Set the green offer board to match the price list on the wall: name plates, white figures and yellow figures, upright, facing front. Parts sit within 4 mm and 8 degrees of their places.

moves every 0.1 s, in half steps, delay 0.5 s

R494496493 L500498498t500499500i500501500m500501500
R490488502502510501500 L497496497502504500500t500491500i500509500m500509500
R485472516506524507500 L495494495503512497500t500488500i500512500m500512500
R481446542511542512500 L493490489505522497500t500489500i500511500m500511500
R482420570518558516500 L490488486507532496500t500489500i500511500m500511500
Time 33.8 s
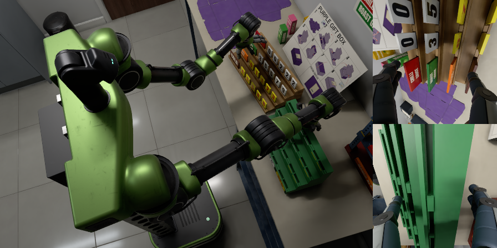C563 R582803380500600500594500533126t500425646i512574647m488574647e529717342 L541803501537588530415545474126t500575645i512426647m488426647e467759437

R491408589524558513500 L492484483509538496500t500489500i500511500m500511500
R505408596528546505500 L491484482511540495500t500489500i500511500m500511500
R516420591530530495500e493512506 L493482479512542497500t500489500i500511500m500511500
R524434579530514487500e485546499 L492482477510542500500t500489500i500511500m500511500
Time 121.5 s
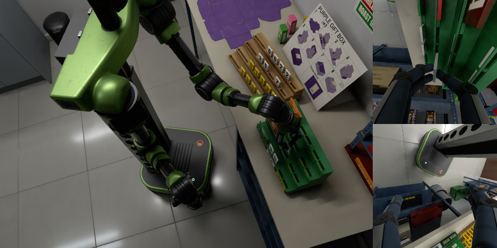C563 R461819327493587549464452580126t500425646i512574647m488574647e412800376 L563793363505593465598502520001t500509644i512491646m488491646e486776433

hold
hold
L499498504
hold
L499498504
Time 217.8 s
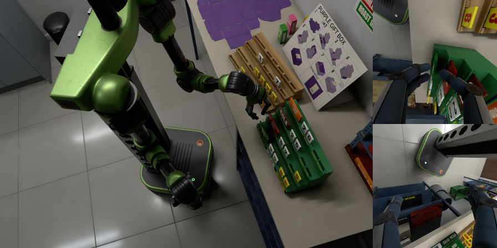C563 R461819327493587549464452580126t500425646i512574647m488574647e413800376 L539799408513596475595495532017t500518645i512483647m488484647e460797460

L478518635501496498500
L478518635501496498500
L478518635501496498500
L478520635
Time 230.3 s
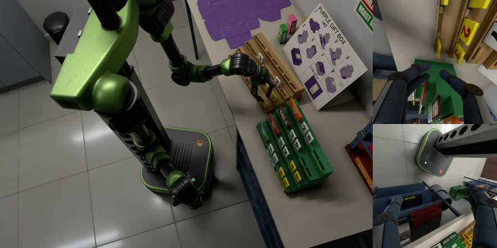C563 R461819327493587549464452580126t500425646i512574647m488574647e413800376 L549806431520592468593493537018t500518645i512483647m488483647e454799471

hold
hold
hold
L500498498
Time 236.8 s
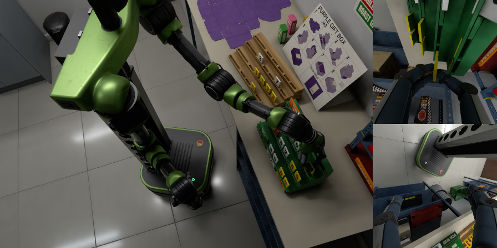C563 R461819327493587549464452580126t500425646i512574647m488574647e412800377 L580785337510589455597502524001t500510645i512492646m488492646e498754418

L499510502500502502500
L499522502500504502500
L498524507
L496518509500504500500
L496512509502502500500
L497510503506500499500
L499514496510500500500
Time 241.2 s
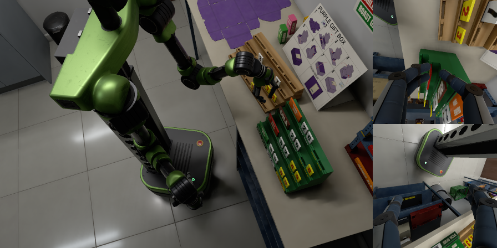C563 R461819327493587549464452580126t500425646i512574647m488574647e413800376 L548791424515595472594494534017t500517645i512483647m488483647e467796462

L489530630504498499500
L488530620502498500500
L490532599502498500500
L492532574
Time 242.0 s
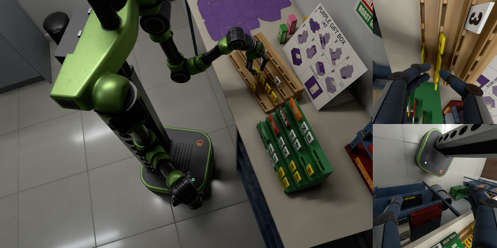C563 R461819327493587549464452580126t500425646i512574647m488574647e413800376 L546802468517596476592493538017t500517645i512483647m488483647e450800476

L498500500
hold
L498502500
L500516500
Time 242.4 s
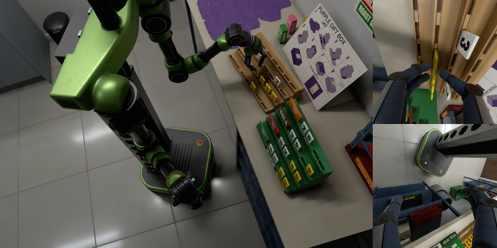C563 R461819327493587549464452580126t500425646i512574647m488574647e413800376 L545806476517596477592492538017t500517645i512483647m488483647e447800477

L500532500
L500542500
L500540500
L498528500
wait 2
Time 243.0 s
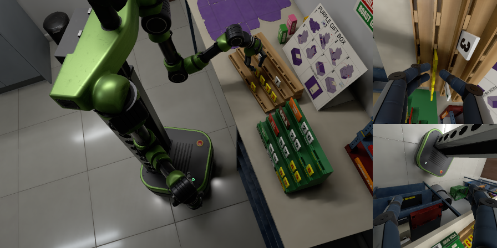C563 R461819327493587549464452580126t500425646i512574647m488574647e413800376 L545808476517596477592492538017t500517645i512483647m488483647e446800477

Lt500497500i500505500m500505500
Lt500496500
L500500500t500496500i500505500m500506500
Lt500496501i500506500m500506500
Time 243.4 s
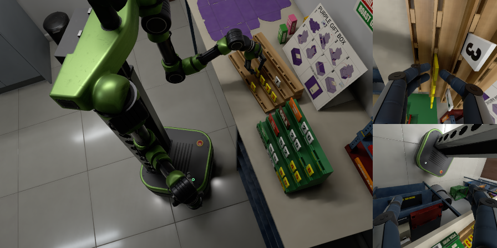C563 R461819327493587549464452580126t500425646i512574647m488574647e413800376 L545814476517596477592492538017t500517645i512483647m488483647e443800476

Lt500496501i500506500m500506500
Lt500495500i500506500m500506500
Lt500498499i500501499m500502499
Lt500493496i500505497m500505497
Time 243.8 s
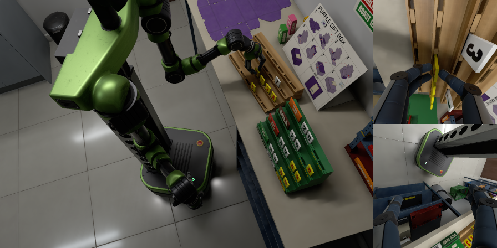C563 R461819327493587549464452580126t500425646i512574647m488574647e413800376 L545814476517596477592492538011t500515645i512487647m488487647e442800476

Lt500488494i500508496m500508496
Lt500486493i500511495m500511495
L496494501
L496476501
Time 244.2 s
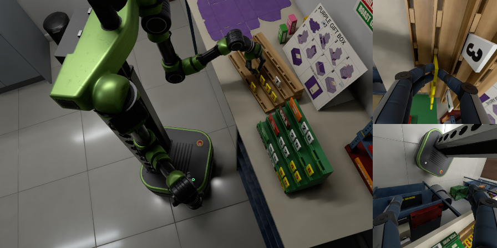C563 R461819327493587549464452580126t500425646i512574647m488574647e413800376 L546814476517596477592492538003t500512646i512491648m488492648e442800476

L496450499
L498416492
L499392480
L501384452499502502500
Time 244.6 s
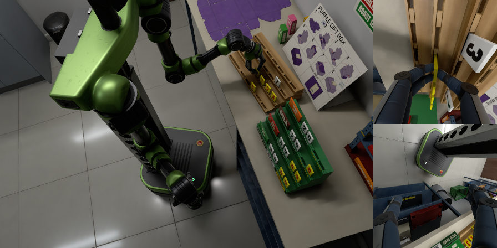C563 R461819327493587549464452580126t500425646i512574647m488574647e413800376 L546814476517596477592492538001t500510645i512492646m488492647e443800476

L502392425499504502500
L505412396497504503500
L509432376496506501500
L512454363496506501500
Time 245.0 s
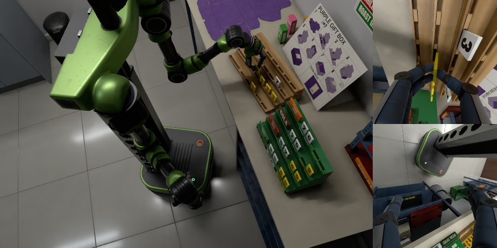C563 R461819327493587549464452580126t500425646i512574647m488574647e413800376 L545805475518596477592492538001t500510644i512492646m488492647e446800476

L513470359496506501500
L514484356495506503500
L514490356495506503500
L514494356494506501500
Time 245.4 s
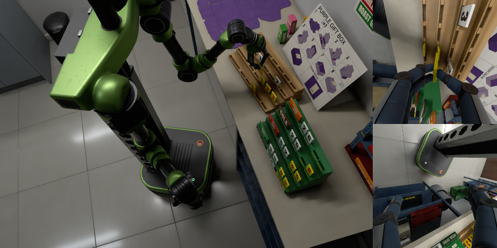C563 R461819328493587549464452580126t500425646i512574647m488574647e413800376 L546788462516596476593493537001t500510644i512492646m488492647e459798475

L514496358494506501500
L516496358494506501500
L518496357494506501500t500489495i500511495m500511495
L520496357494506501500
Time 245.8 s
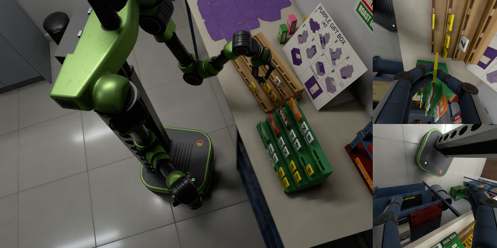C563 R461819327493587549464452580126t500425646i512574647m488574647e413800376 L548783438514595474594495534001t500510644i512492646m488492647e469796467

L523498358494506501500
L527496359494506501500
L531496360494506501500
L538496363494504501500
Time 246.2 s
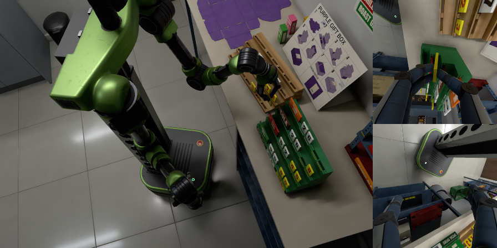C563 R461819327493587549464452580126t500425646i512574647m488574647e412800376 L551783414512595471595497530001t500510644i512492646m488492647e474792457

L545498365496504501500
L559498372496504501500
L571498379496504501500
L579500396
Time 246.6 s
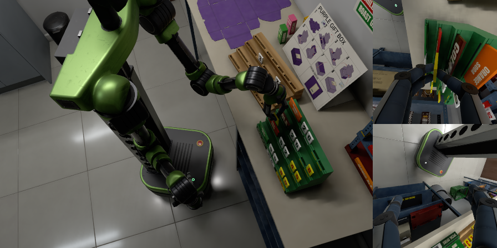C563 R461819327493587549464452580126t500425646i512574647m488574647e412800376 L555783390509594468596499527001t500510644i512492646m488492647e480786446

L579504410496502501500
L566510432
L551514455
L529512476
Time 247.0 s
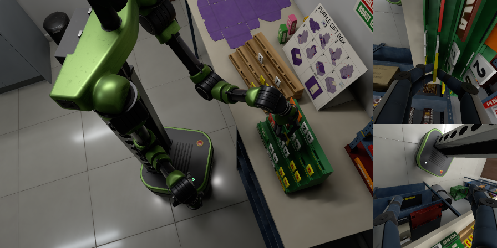C563 R461819327493587549464452580126t500425646i512574647m488574647e412800376 L562783366507594467597501525001t500510644i512492646m488492647e487776433

hold
hold
hold
L499498504500500498500
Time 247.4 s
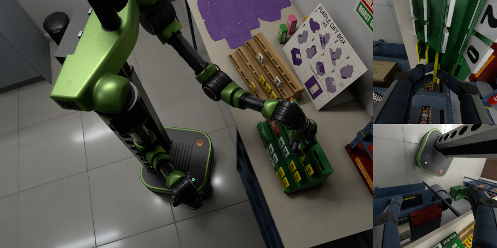C563 R461819327493587549464452580126t500425646i512574647m488574647e412800377 L574784352506594465597503523001t500510644i512492646m488492647e495762423

hold
hold
L497510503498502500500
L497520505496504501500
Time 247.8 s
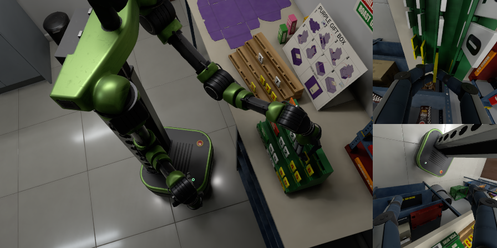C563 R461819327493587549464452580126t500425646i512574647m488574647e412800377 L577785348506593465597502523001t500510644i512492646m488492647e497758421

L496524509t500489496m500512494
L497518511
L498512507502500500500
L497512503506500501500
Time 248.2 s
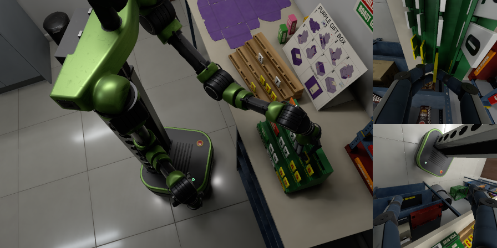C563 R461819327493587549464452580126t500425646i512574647m488574647e412800377 L577785348507593465597502523001t500510644i512492646m488492647e497758422

L499514494513500501500
L500516492515500502500
L500514492513500501500
hold
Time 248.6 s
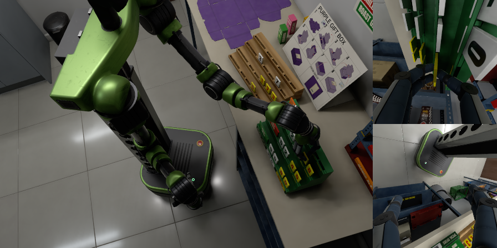C563 R461819327493587549464452580126t500425646i512574647m488574647e412800377 L577789349506593463598503522001t500510645i512492646m488492646e497761423

hold
hold
hold
hold
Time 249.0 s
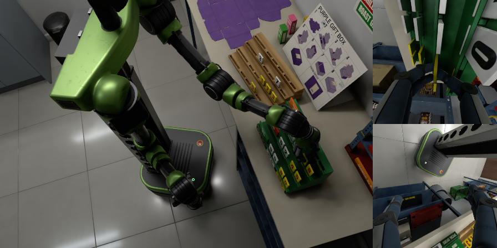C563 R461819327493587549464452580126t500425646i512574647m488574647e412800377 L577792348505595470598502522001t500510645i512492646m488492646e497758421

L497500503t500494498i500506498m500506498
Lt500501500i500501500m500501500
L495496503t500502500i500498500m500498500
L497490503t500503500i500497500m500497500
L497474503t500503500i500496500m500496500
L497458505t500499500i500500499m500500499
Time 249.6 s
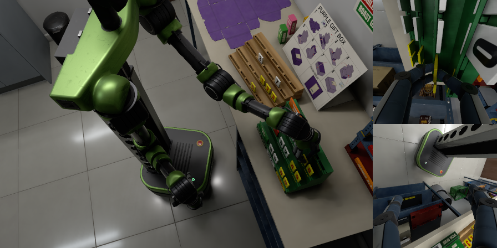C563 R461819327493587549464452580126t500425646i512574647m488574647e412800377 L577792348505596472598501522002t500510645i512492646m488492647e497756420

L487456515t500504500i500495500m500494500
L477464532i500495500
L461482559500498500500
L446494583500496498500t500502500
L433506603500496498500
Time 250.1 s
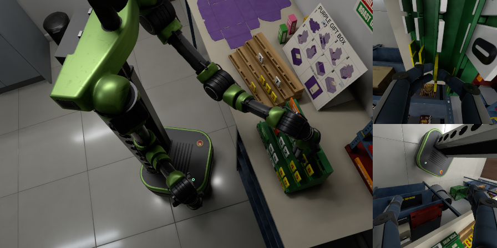C563 R461819327493587549464452580126t500425646i512574647m488574647e412800377 L577790348505596472598501522008t500514645i512489647m488489647e497756420

L425510615497496497500i500499500
L423514620497496497500
L423518622499494496500
L427522623500494498500
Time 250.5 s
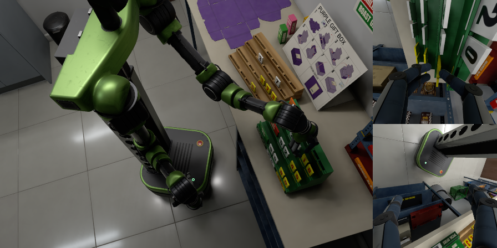C563 R461819327493587549464452580126t500425646i512574647m488574647e412800377 L573785354506596471597501522016t500517645i512484646m488484647e496760422

L432524624499492496500
L437526627497492497500
L441528630499492496500
L448530632499494496500
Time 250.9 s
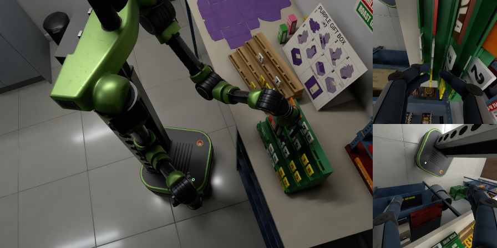C563 R461819327493587549464452580126t500425646i512574647m488574647e412800377 L562787372509595470597499525017t500518645i512483646m488484647e487776433

L454532633499494496500
L461534633499494496500
L465536634499492496500
L471538635499492494500
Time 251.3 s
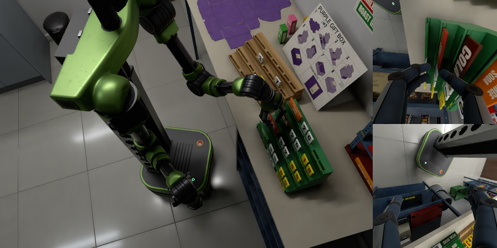C563 R461819327493587549464452580126t500425646i512574647m488574647e412800376 L551791393512594469596497529018t500518645i512483646m488484647e475789447

L475540634
L479542633499494496500
L481542630499496496500
L483544624499496496500
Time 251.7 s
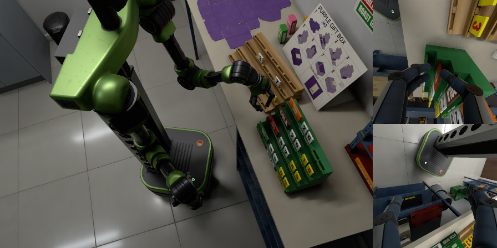C563 R461819327493587549464452580126t500425646i512574647m488574647e413800376 L544796415516594469594495533018t500518645i512483646m488484647e462797462

L484542611
L489538587
L491532562500498500500
L494520534
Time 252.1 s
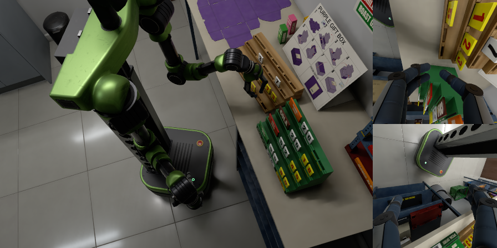C563 R461819327493587549464452580126t500425646i512574647m488574647e413800376 L541803438519593468593493536018t500518645i512483646m488484647e448800473

L496510516
hold
hold
hold
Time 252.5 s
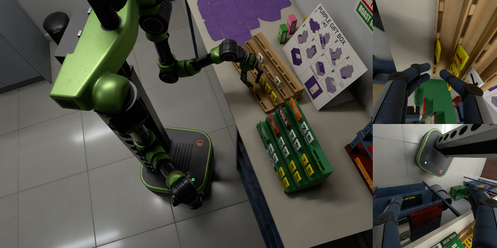C563 R461819327493587549464452580126t500425646i512574647m488574647e413800376 L539810455521592468592492537018t500518645i512483646m488484647e436800477

hold
hold
L498500499
hold
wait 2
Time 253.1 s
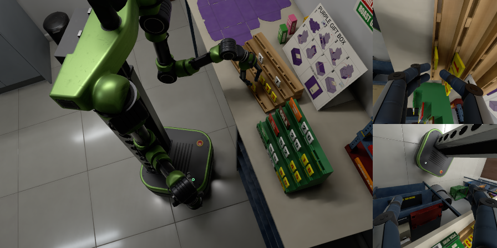C563 R461819327493587549464452580126t500425646i512574647m488574647e413800376 L539812458521592468592492538018t500518645i512483646m488484647e434800477

L500516500
L502532500
L502544500
L500540502
L499528502
hold
L498504500
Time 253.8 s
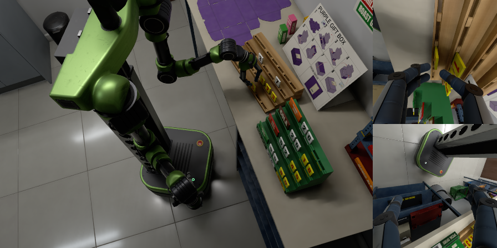C563 R461819327493587549464452580126t500425646i512574647m488574647e413800376 L539812458521592468592492538018t500518645i512483646m488484647e433800477

Lt500496500i500504500m500504500
Lt500495500i500505500m500505500
L498500500m500505500
Lt500495500i500505500m500505500
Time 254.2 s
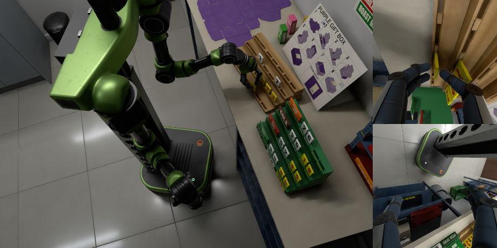C563 R461819327493587549464452580126t500425646i512574647m488574647e413800376 L539820458521592468592493538018t500518645i512483646m488484647e431800477

Lt500495500i500505500m500505500
Lt500495500i500505500m500505500
Lt500501500i500502500m500501500
Lt500495498i500504498m500504498
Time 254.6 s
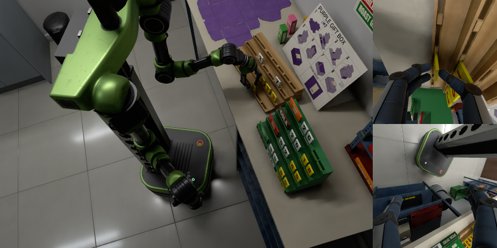C563 R461819327493587549464452580126t500425646i512574647m488574647e413800376 L539820458521592468592492538012t500515645i512486647m488486647e431800477

Lt500490495i500507496m500508496
Lt500485493i500510495m500511495
hold
hold
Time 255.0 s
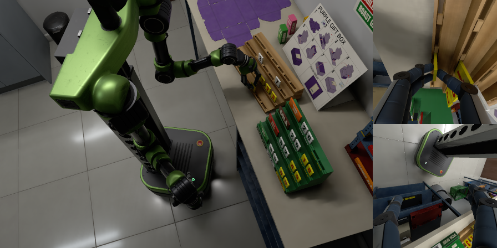C563 R461819327493587549464452580126t500425646i512574647m488574647e413800376 L539820458521592468592492538004t500511646i512490647m488491647e431800477

hold
hold
L498494500
L498474500
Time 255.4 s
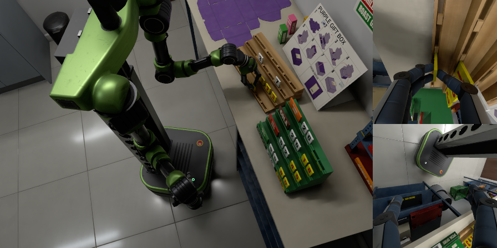C563 R461819327493587549464452580126t500425646i512574647m488574647e413800376 L539820458521592468592492538001t500510645i512491646m488492646e431800477

L498448499
L500418484
L506400466500502500500
L515398437498502500500
L522406412496504501500
L527418392496504501500
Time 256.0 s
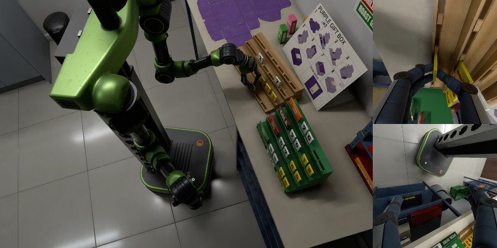C563 R461819327493587549464452580126t500425646i512574647m488574647e413800376 L539819458521592468592492538001t500509645i512491646m488492646e431800477

L531428383496506501500
L531436377497506503500
L533442374495506503500
L534446372495506503500
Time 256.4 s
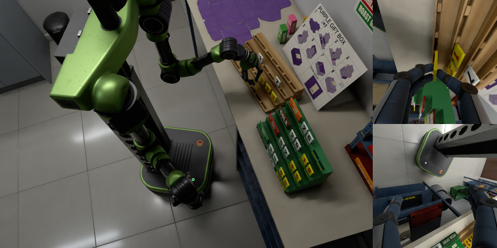C563 R461819327493587549464452580126t500425646i512574647m488574647e413800376 L540805453521592468592492537001t500509645i512491646m488492646e440800476

L535450374494506501500
L537452374494506501500
L537456374494506501500
L541456373494506501500
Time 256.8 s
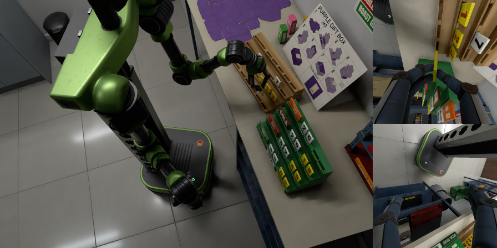C563 R461819327493587549464452580126t500425646i512574647m488574647e413800376 L545792434519592466593494535001t500509645i512491646m488492646e457799470

L543458372494506501500
L545460374494506501500
L549464375494506501500
L554466375494506501500
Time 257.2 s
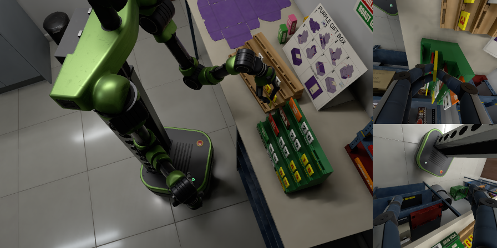C563 R461819327493587549464452580126t500425646i512574647m488574647e413800376 L551784413516591463595496532001t500509645i512491646m488492646e471794459

L559470378494506501500
L565474381496506501500
L572482383496504501500
L580490390496504501500
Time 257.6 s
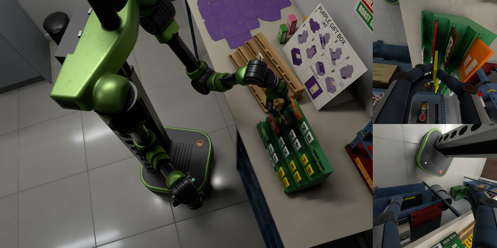C563 R461819327493587549464452580126t500425646i512574647m488574647e412800376 L558777391514591460596498529001t500509645i512491646m488492646e482785446

L585496395496504501500
L586502405
L580506416496502499500
L564512435
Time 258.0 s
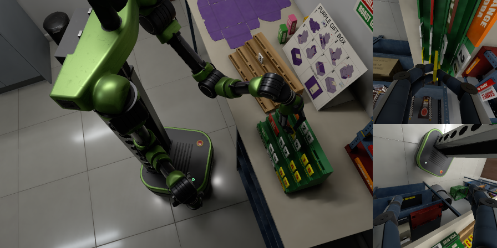C563 R461819327493587549464452580126t500425646i512574647m488574647e412800376 L567772369511590457597501525001t500509645i512491646m488492646e491773433

L544516454
L525514475
hold
hold
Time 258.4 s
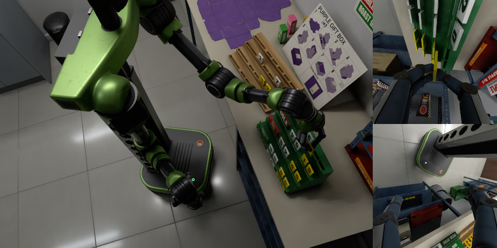C563 R461819327493587549464452580126t500425646i512574647m488574647e412800377 L581771350508590456597502523001t500509645i512491646m488492646e500756423

hold
hold
hold
hold
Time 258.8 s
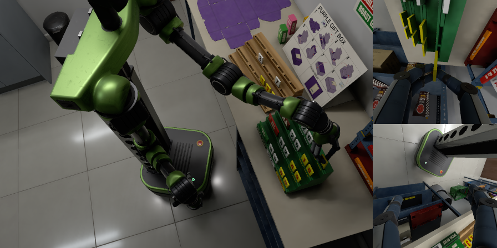C563 R461819327493587549464452580126t500425646i512574647m488574647e412800377 L589773340508589455597503522001t500509645i512491646m488492646e505743418

L498496507
hold
hold
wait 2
L497510503500502498500
